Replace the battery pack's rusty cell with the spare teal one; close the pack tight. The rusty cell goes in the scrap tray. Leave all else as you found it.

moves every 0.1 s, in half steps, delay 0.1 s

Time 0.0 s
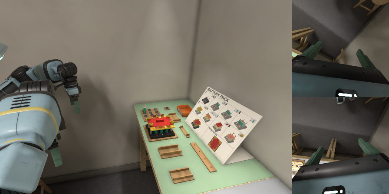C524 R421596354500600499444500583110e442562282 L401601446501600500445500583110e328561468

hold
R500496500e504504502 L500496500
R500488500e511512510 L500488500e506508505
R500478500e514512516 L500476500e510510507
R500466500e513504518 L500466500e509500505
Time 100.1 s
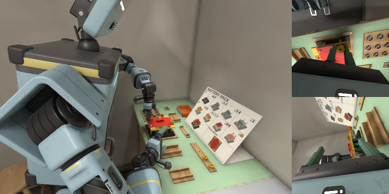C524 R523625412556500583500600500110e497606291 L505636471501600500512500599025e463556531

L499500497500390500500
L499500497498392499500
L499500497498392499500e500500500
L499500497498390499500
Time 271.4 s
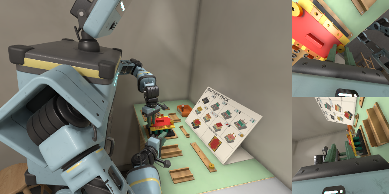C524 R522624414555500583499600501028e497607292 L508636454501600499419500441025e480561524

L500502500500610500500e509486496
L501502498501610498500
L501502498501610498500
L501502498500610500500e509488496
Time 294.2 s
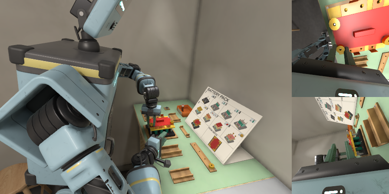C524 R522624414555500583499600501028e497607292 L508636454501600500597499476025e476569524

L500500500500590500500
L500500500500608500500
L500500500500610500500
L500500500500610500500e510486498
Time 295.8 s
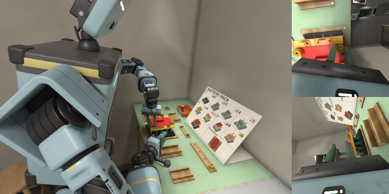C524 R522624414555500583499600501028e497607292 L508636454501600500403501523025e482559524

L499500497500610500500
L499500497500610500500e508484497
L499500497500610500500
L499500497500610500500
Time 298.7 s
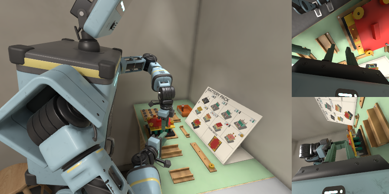C524 R522624414555500583499600501028e497607292 L529631435501600500545500589035e506550505

L578522428500466500500
L578522428498466499500
L578520428499464497500
L578522428501464498500
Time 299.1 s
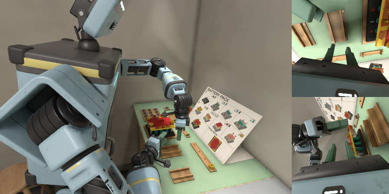C524 R522624414555500583499600501028e497607292 L546635419500600500521500598035e517555487

L580522429500466500503
L580522429498466499500
L577522430499466497500
L570522440501468498500
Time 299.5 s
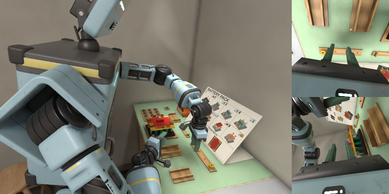C524 R522624414555500583499600501028e497607292 L563640403499600500494500600038e523561465

L561520448501472498500
L551522459499476497500
L533532472499478497500
L521532486501482498500
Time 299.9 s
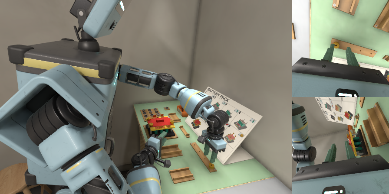C524 R522624414555500583499600501028e497607292 L576644391499600499472500596038e523567442

L511518497
hold
hold
hold
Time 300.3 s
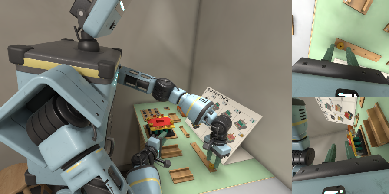C524 R522624414555500583499600501028e497607292 L578648389500600500464500593038e520570435

L501512503
L501524503
L501530503
L502526501
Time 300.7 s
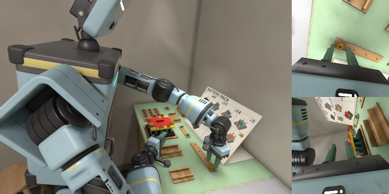C524 R522624414555500583499600501028e497607292 L578651390500600500464500593038e520571434

L500514500
hold
hold
L500500500501500498477
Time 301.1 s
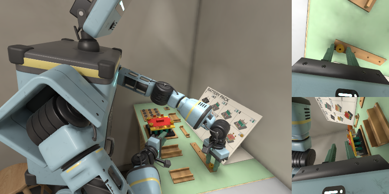C524 R522624414555500583499600501028e497607292 L579654390500600500464500593038e518574431

hold
L500500500500500500500
hold
hold
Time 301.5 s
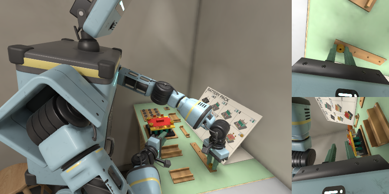C524 R522624414555500583499600501028e497607292 L579654390501600500464500593025e519573431

hold
L500480500500490500500
L499458506500480500500
L491446525500472500500
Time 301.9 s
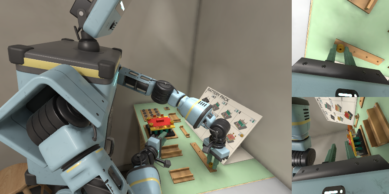C524 R522624414555500583499600501028e497607292 L579651390501600500460500591025e519573433

L479450543499466502500
L469460563499462502500
L465468574499462502500
L464472578500462500500
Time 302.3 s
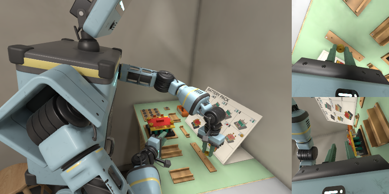C524 R522624414555500583499600501028e497607292 L574642400501600500438501578025e523565452

L464472578500464500500
L464472578499464502500
L465472579499462502500e479470588
L465470579499462502500
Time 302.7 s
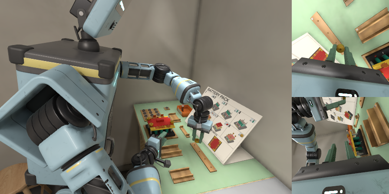C524 R522624414555500583499600501028e497607292 L566635417501600500419501558025e521559474

L464472578500462500500
L464474578502462501500
L465472579501464503500
L464474578499464502500
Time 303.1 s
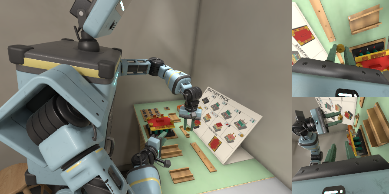C524 R522624414555500583499600501028e497607292 L558629434501600500405501533025e514554492

L464478578500462500500
L464482581500462500500
L464486581500464500500
L463492580501464503500e441488557
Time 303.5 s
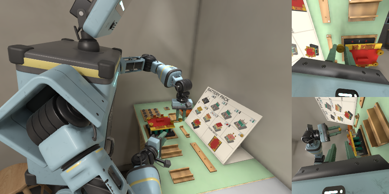C524 R522624414555500583499600501028e497607292 L550625452501600499400501505025e503551508

L463494580501462503500e439488552
L463496580500462500500e435494552
L464498578500466500500e435498547
L470498566500472500500
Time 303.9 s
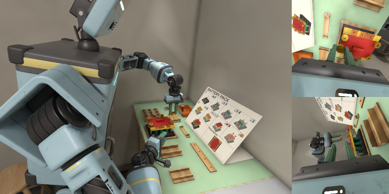C524 R522625414555500583499600501028e497607292 L542624469501600500403501477025e489549520

L480496546500472500500
L490500524502446501500
L498502508502416501500
L502500501500402500500
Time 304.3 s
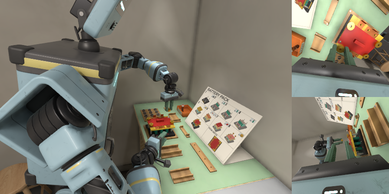C524 R522624414555500583499600501028e497607292 L538623478501600500417501445025e480549526

L500500500500400500500e500498500
L498502499500400500500
L501502498500400500500
L500502500500398500500
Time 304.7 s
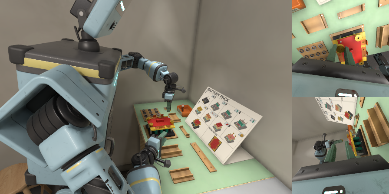C524 R522624414555500583499600501028e497607292 L538624478501600500477500403025e480549526

L500500500500398500500e500498500
L500500500500398500500
L501500498500398500500
L500502500500398500500
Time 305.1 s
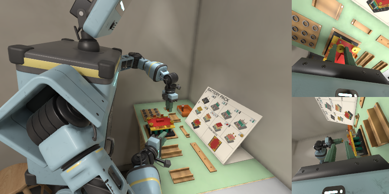C524 R522624414555500583499600501028e497607292 L538624478501600500551499414025e480550526

L500502500500400500500
L500502500500400500500e500498500
L500502500500398500500
L500500500500398500500
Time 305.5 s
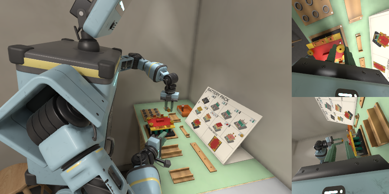C524 R522624414555500583499600501028e497607292 L538624478501600500596499473025e480551526

L500502500500406500500
L500500500500442500500
L500500500500478500500
hold
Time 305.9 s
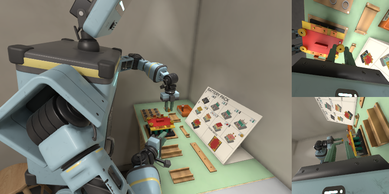C524 R522624414555500583499600501028e497607292 L538624478501600500596499527025e480552526

L500500500
L500504500
L498522499
L499542497e507508495
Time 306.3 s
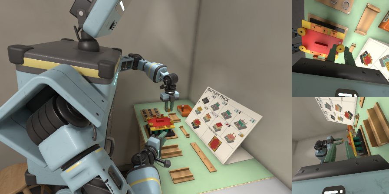C524 R522624414555500583499600501028e497607292 L538625478501600500596499528025e480552526

L499542497
L501532498
L498526499
L498518499
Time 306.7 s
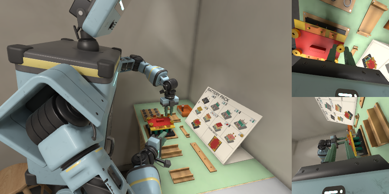C524 R522624414555500583499600501028e496607292 L538634477501600500596499528025e481554524

L500508500
hold
hold
L500504500500546500500
L500504500500592500500
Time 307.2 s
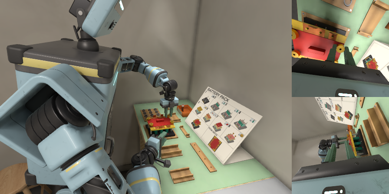C524 R522624414555500583499600501028e496607292 L538635477501600500596499528025e481555524

L498504499500608500500e503494499
L498504499500610500500
L500504500500612500500
L500504500500612500500
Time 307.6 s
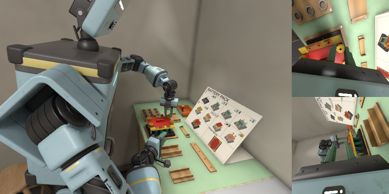C524 R522624414555500583499600501028e496607292 L538635477501600500590499456025e482554524

L500504500500610500500e504494500
L500504500500610500500
L500502500500610500500
L500502500500610500500
